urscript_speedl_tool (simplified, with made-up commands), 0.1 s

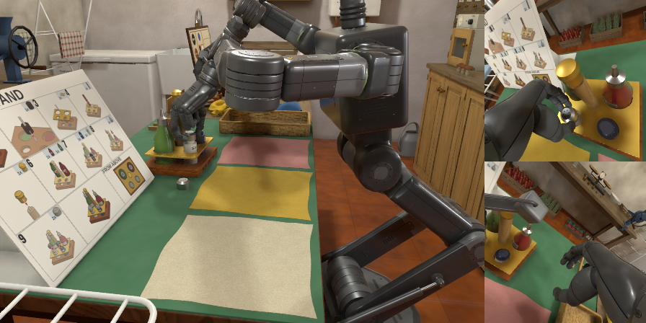R -85 193 1144, 0 100 0, -99 0 14, 46, tips 15 16 124, 24 77 126, 6 77 125, -10 40 66, -22 39 59. L -134 288 945, 0 99 12, 87 -6 49, 23, tips 15 -26 124, 24 -65 126, 5 -63 125, -10 -43 56, -22 -42 51. Base. Camera 385, 0 36 93, 100 0 0

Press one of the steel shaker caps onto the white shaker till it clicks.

right: speedl(in_tool([0.000, 0.000, 0.000, 0.00, 0.00, 0.00]), a=5)
right: rq_move(133)
right: set_thumb([0.000, 0.000, 0.000])
right: set_index([0.000, 0.000, 0.000])
right: set_middle([0.000, 0.000, 0.000])
right: set_ring([0.000, 0.000, 0.000])
right: set_little([0.000, 0.000, 0.000])
left: speedl(in_tool([-0.003, -0.001, 0.015, 0.00, 0.00, 0.00]), a=5)
left: rq_move(233)
left: set_thumb([0.000, 0.000, 0.000])
left: set_index([0.000, 0.000, 0.000])
left: set_middle([0.000, 0.000, 0.000])
left: set_ring([0.000, 0.000, 0.000])
left: set_little([0.000, 0.000, 0.000])
set_base([0.000, 0.000, 0.00])
